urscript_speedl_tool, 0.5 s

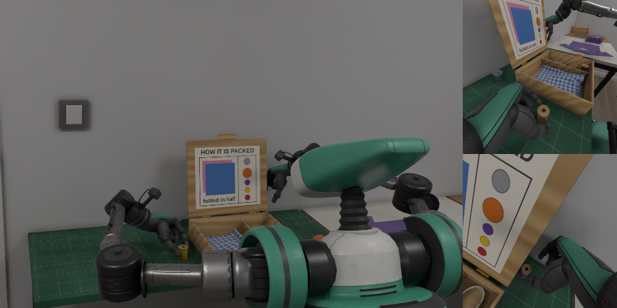R 178 630 1690, -22 97 -2, -47 -9 88, 25, tips 15 19 125, 15 75 125, 6 44 74, -10 40 66, -21 39 59. L -90 687 1368, 60 77 -23, -36 1 -93, 26, tips 15 -19 124, 15 -75 125, 6 -43 74, -10 -41 66, -21 -39 60. Base. Camera 1502, 2 28 96, 100 -8 0

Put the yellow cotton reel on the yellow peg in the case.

speedl(in_tool([0.000, 0.000, 0.000, 0.00, 0.00, 0.00]), a=5) # right
rq_move(189) # right
set_thumb([0.000, 0.000, 0.000]) # right
set_index([0.000, 0.000, 0.000]) # right
set_middle([0.000, 0.000, 0.000]) # right
set_ring([0.000, 0.000, 0.000]) # right
set_little([0.000, 0.000, 0.000]) # right
speedl(in_tool([0.003, 0.002, 0.000, -0.02, -0.66, 0.03]), a=5) # left
rq_move(187) # left
set_thumb([0.000, 0.000, 0.000]) # left
set_index([0.000, 0.000, 0.000]) # left
set_middle([0.000, 0.000, 0.000]) # left
set_ring([0.000, 0.000, 0.000]) # left
set_little([0.000, 0.000, 0.000]) # left
set_base([0.000, 0.000, 0.000])
